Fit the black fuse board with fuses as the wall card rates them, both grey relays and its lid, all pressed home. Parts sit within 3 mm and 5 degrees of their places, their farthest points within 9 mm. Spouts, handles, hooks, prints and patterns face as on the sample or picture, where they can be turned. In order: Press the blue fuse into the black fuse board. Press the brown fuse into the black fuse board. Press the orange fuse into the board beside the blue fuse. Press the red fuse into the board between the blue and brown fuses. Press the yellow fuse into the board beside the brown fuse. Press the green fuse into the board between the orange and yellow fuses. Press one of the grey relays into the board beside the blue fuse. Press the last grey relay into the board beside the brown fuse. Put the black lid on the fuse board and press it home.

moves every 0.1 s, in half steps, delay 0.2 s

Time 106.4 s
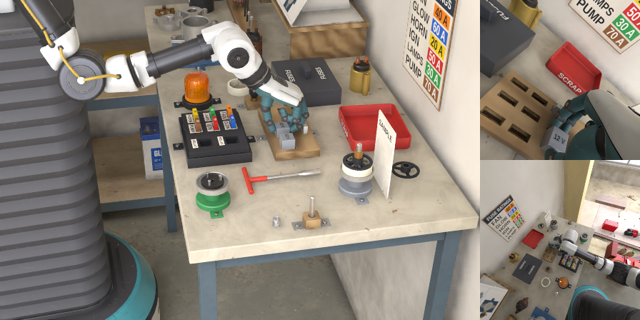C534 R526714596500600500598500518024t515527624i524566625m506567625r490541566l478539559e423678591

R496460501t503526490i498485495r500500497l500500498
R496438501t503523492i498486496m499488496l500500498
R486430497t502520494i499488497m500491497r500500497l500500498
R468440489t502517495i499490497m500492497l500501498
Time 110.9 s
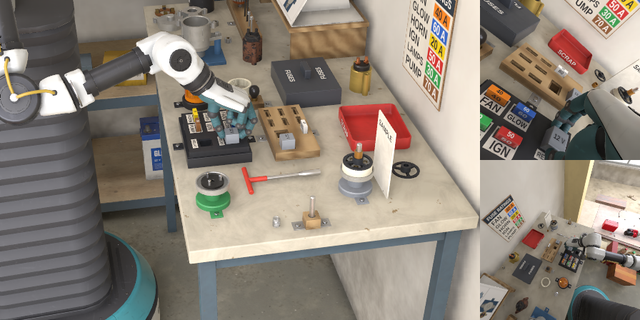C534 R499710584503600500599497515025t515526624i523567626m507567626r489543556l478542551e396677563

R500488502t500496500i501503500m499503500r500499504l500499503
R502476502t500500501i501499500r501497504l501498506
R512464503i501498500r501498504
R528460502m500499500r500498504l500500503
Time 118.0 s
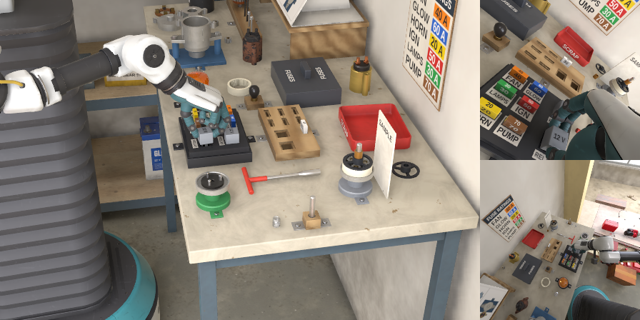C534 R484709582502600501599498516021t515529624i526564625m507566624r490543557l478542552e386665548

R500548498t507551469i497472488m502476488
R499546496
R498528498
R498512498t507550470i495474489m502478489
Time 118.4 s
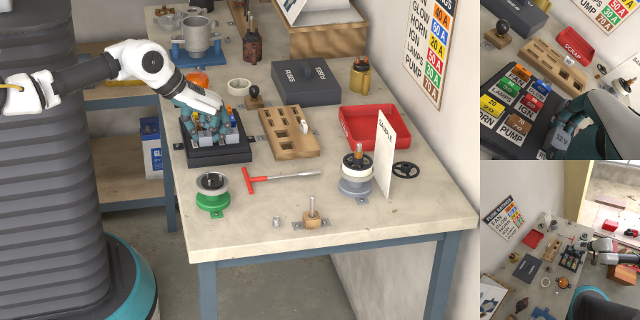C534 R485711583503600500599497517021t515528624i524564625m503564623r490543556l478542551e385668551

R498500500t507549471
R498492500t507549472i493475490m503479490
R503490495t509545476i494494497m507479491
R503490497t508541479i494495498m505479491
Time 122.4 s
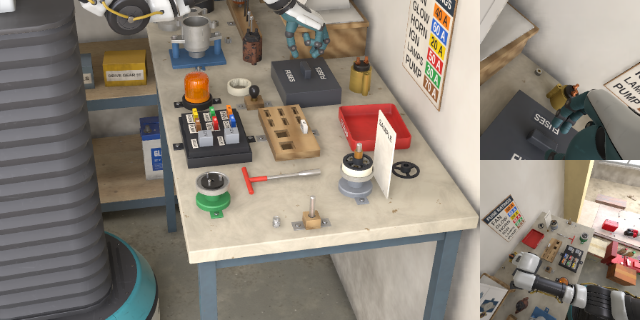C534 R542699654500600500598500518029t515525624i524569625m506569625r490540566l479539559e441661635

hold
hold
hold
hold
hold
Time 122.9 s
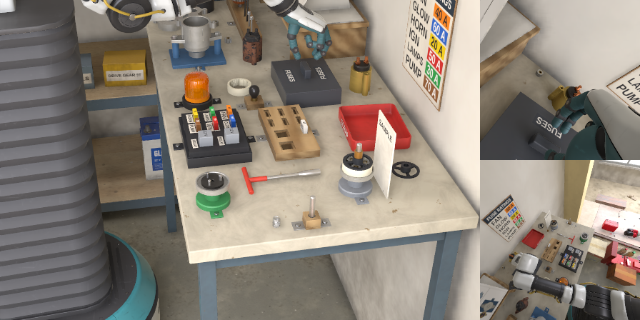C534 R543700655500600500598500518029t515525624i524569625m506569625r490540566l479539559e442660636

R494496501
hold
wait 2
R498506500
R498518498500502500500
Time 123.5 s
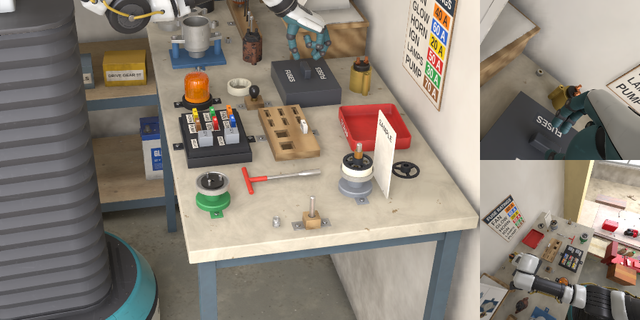C534 R543700654500600500598500517029t515525624i524569625m506569625r490540566l479539559e441660636

R497536497
R498542500t500506500i500496500m500495500
R496532499
R498514502i500496500m500495500
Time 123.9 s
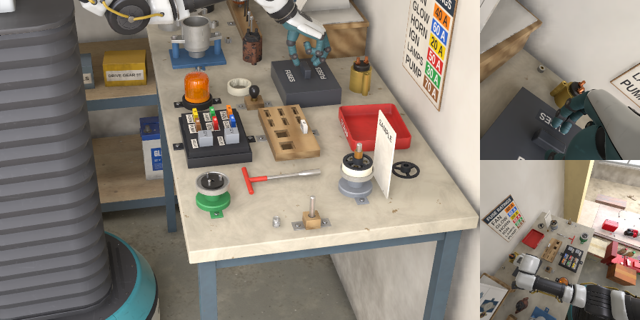C534 R543705654500600500599500517029t515525624i524569625m506569625r490540566l479539559e441661635

R498502502t500504500i500495500m500495500
Rt500504500m500495500
Rt500504500i500495500m500495500
Rt500499500i500495500m500499500
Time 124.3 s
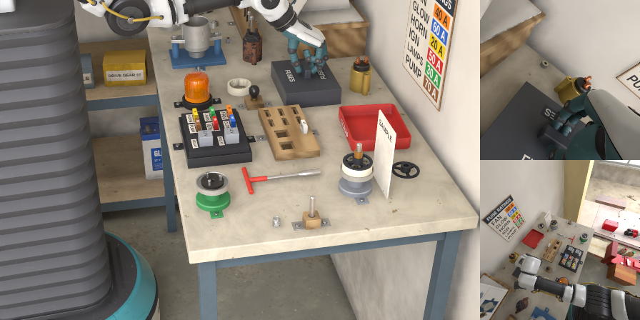C534 R543709654500600500599500517016t515532624i524563625m506562626r490540566l479539559e441661635

Rt500499500i500497500
Rt502522492i498491497m499489495r500500499l500500499
Rt506543478i496482492m499479489r500500497l500500497
R498496502t509553463i495474486m498473483l501500497
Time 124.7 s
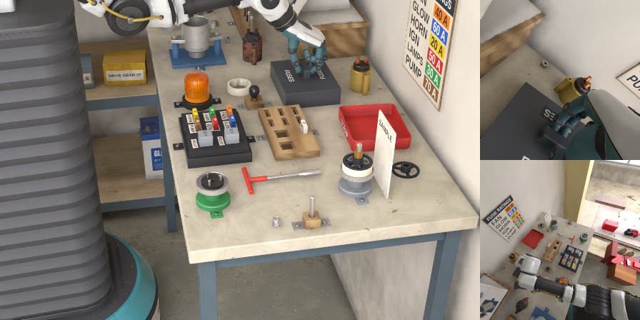C534 R543709654500600500599500517014t515531625i524559626m506560626r490540566l479539559e441661635

R498486502t509551464r500500497
R498472502t509551465i496473486r500500497l501501498
R498450502l501500498
R498428502m498473483r500500497l500500498
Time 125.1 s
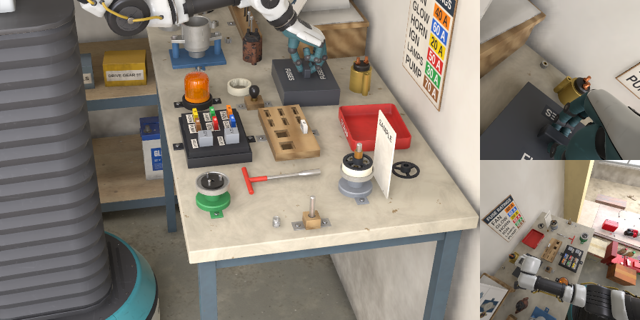C534 R543708654500600500599500517009t516535624i523560625m506559625r490540562l479539556e441661635

R493412496r500500497l500500498
R485410486
R466432468t507550465r499501498l500501498
R448458447
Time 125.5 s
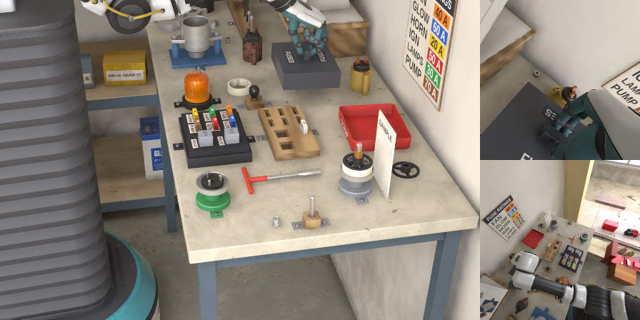C534 R542695653500600500599500517009t516535624i523560625m506559625r491540559l479540554e441660636

R432482429
R424490419r500501499l500501499
R420498417500500500500
R419498414
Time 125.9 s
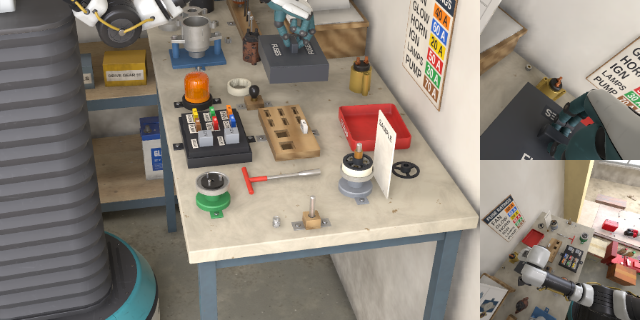C534 R532687642501600500599499517009t516535624i523560625m506559625r490541558l479541552e436667632

R419498414500500500500r500501499
R418498416
R420498417500500500500
R419498414
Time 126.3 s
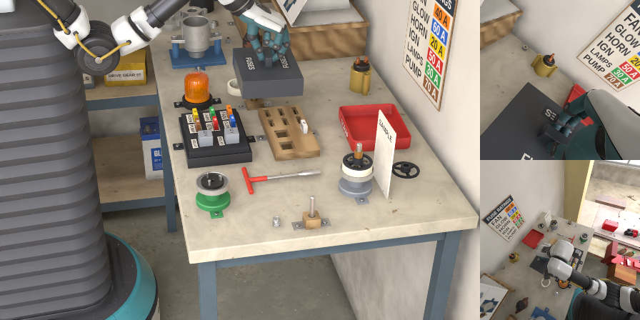C534 R517687625501600501599498516009t516535624i523560625m506559625r490542556l478541551e426678620

R419498414502500500500
R422498417
R429496425500500500500
R436498437
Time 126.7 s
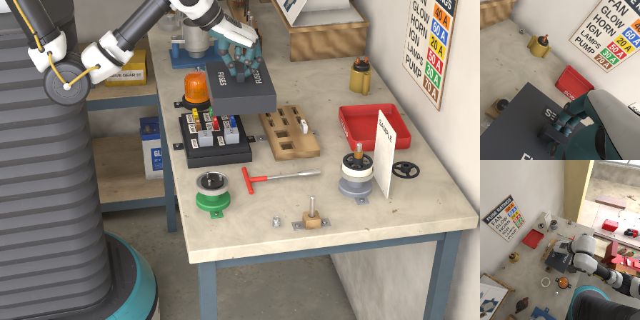C534 R501688608502600501599498516009t516535624i523560625m506559625r490542556l478541551e413684598

R453510455
R467524472
R484526488t507549466r500501499
R495518497
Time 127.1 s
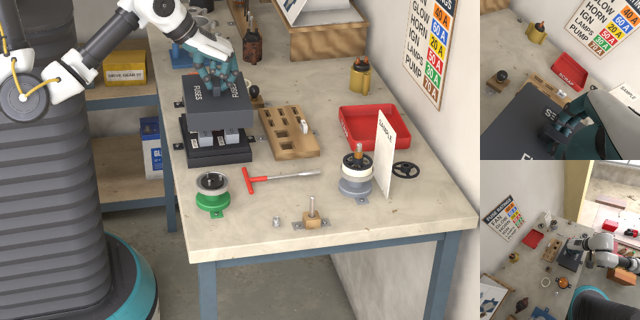C534 R490689596502600501599498516009t516535624i523560625m506559625r490542556l478541551e400678567

R502508502
hold
hold
hold
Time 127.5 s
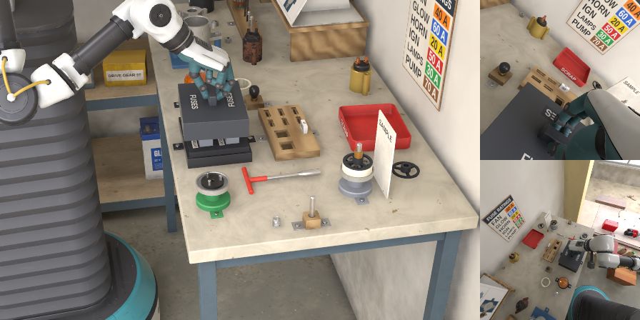C534 R488693595502600501599498516009t516535624i523560625m506559625r490543556l478541551e395676562

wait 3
R501498504
hold
hold
R502496502
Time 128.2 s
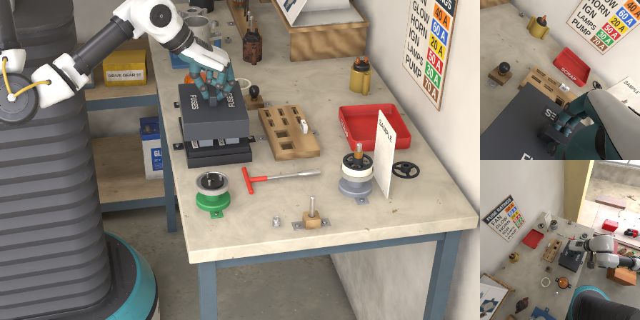C534 R489693595502600501599498516009t516535624i523560625m506559625r490543556l478541551e395677563

hold
hold
R500502502500496498500t506549466i495473485
R500510502501492496500
R500520502501492496500
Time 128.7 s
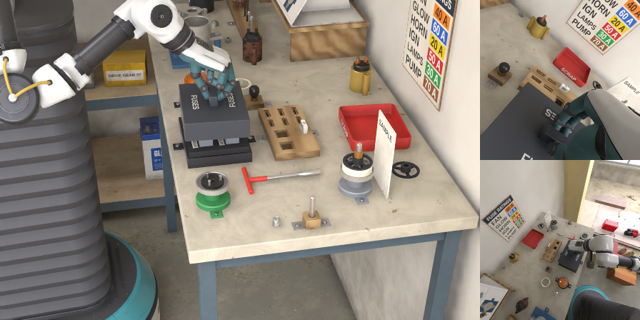C534 R489693595502600501599498516009t515535624i523560625m506559625r490543556l478541551e396677563

R499526504
R499524504i494475487
R499522504
R500518502
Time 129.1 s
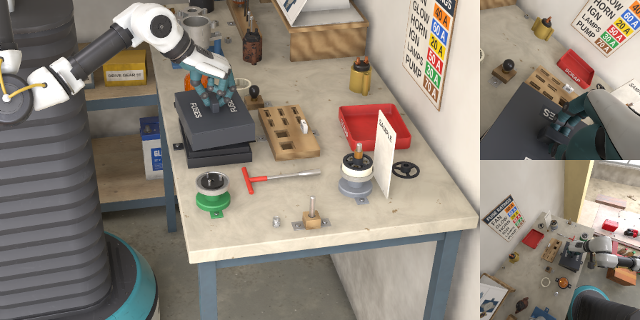C534 R489698595504600502598496521009t514535624i525558625m506559625r490543556l478541551e393676562

R500518502
R500512502
hold
hold
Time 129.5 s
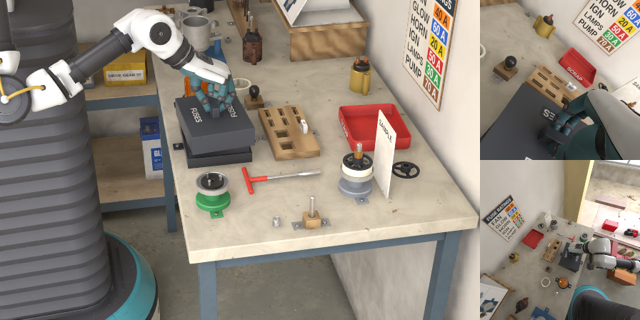C534 R489700595505600502598495521009t514535623i524559625m506559625r490543556l478541551e391678564

R500502500
R500492502
R500486502
R502480502
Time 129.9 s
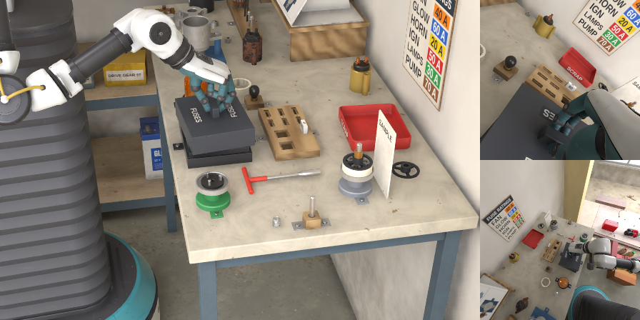C534 R489700595504600502598496520009t514535623i524559625m506560625r490543556l478541551e391678564

R500480502
R499482504
hold
Rt509549467i494474486m498472482
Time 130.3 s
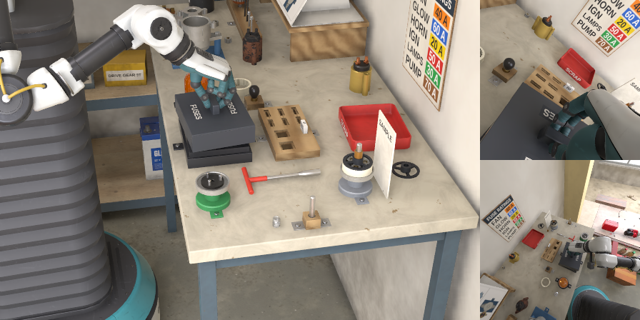C534 R489697595504600502598496520009t514535623i524559625m506560625r490543556l478541551e392677562

hold
hold
R500494502500504500500
R500488502498506500500
R499482504496510499500
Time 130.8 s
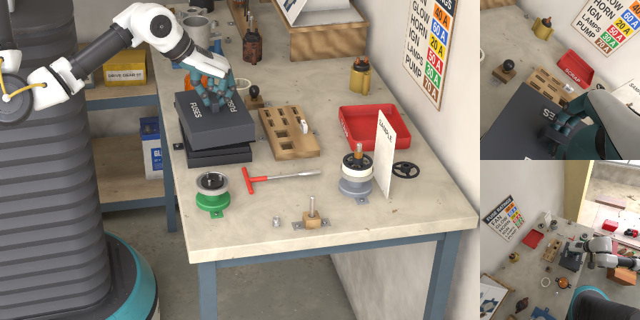C534 R489697595504600502598496520009t514535624i525558625m506559625r490543556l478541551e393676562

R499480504496512499500
R499482504498512500500
R499486504498508500500
hold
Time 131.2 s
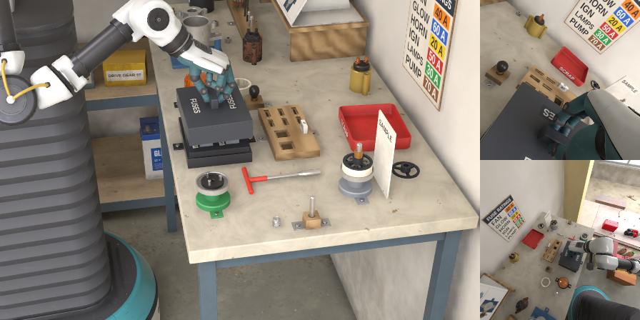C534 R489694595504600500599496513009t514535624i525558625m506559625r490543556l478541551e394679566

hold
R500496502
hold
hold
R501502504500500502500
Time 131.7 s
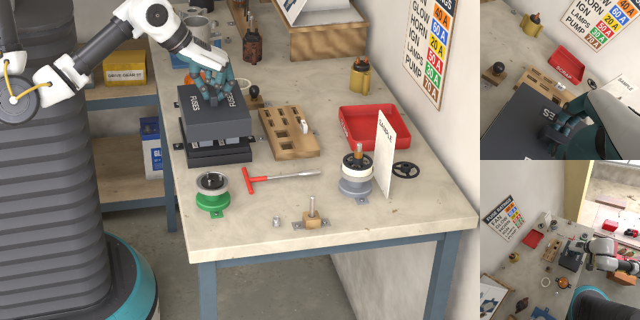C534 R489693595504600499599496511009t514535624i525558625m506559625r490543556l478541551e394680568

R501510504
R502520502
R500524502
R500524502498502500500
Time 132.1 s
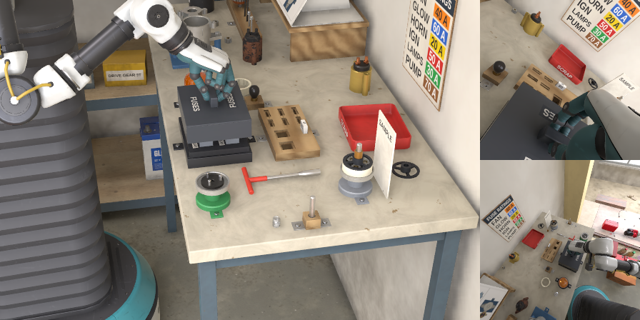C534 R489694595503600499599497511009t514535624i525558625m506559625r490543556l478541551e394680569

R500522502
R499520504
R500516502t510549467
R499510504
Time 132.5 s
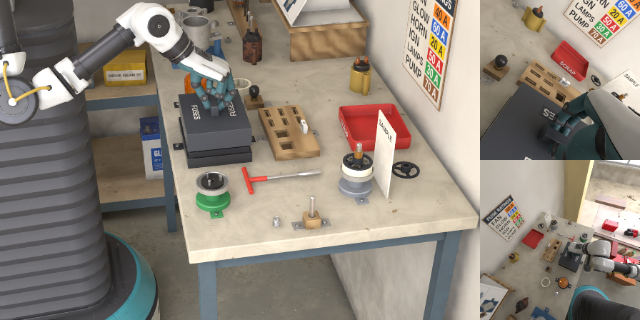C534 R489699595504600499599497510009t514535624i525558625m506559625r490543556l478541551e392682572

hold
hold
R500496502
hold
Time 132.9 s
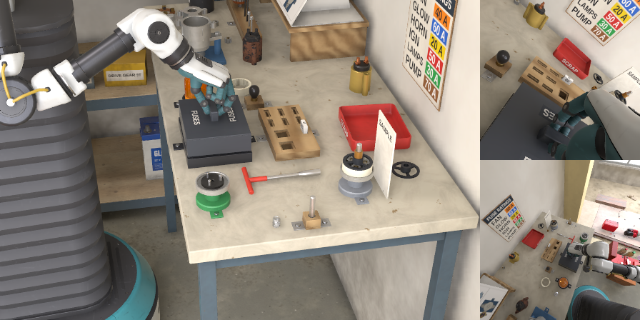C534 R489702595504600499599497510009t515535624i525558625m507559625r490543556l478541551e391683574

R500500502
R500506502
R500518502
R500532502
R500540502
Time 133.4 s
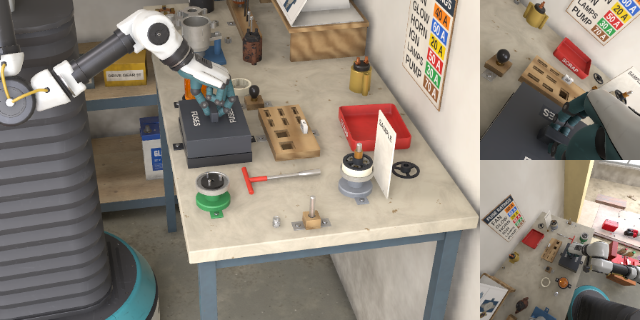C534 R489703595504600498599496510009t515535624i525558625m507559625r490543556l478541551e390683574

R500540502t509550465m498473484
R500528502
R500512502
R500500502
